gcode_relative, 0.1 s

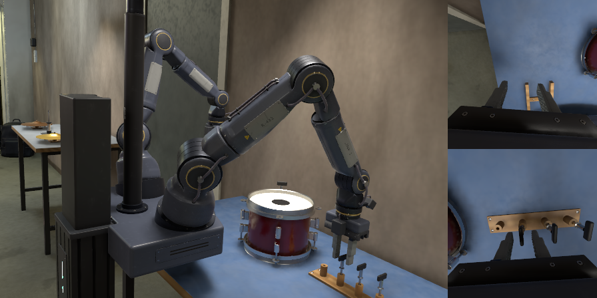R 418 -401 94, 1 0 -100, 0 -100 0, 34. L 421 241 252, -1 0 -100, -18 -98 0, 55. Base. Camera -455 -999 575, 58 79 -19, 81 -59 6

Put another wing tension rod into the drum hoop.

T1 G91 G1 X0.0 Y0.0 Z0.0 A0.0 B0.0 C0.0 S0.4
